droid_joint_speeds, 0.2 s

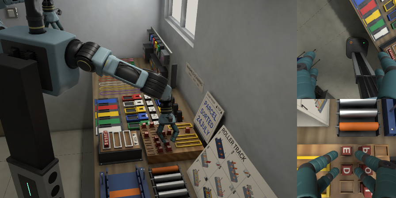R joints 26 71 -61 87 -117 82 74, 297 -504 49, -37 -26 -89, -58 81 0, 30, tips 19 -23 131, 19 23 131, -19 23 131, -19 -23 131. L joints 138 61 -109 123 -58 98 -29, 352 212 464, 0 0 -100, 0 -100 0, 112, tips 19 66 131, 19 -66 131, -19 -66 131, -19 66 131. Torso joints 889. Base. Camera -768 -871 911, 79 36 -49, 42 -91 2

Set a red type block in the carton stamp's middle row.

[-0.01, -0.08, -0.02, -0.11, -0.04, -0.05, -0.02, 0.73, 0.000, 0.000, 0.000, 0.000, 0.000, 0.000, 0.000, 0.000, 0.000, 0.000, 0.000, 0.000, 0.00, 0.00, 0.00, 0.00, 0.00, 0.00, 0.00, 0.00, 0.000, 0.000, 0.000, 0.000, 0.000, 0.000, 0.000, 0.000, 0.000, 0.000, 0.000, 0.000, 0.000, 0.000, 0.000, 0.00]
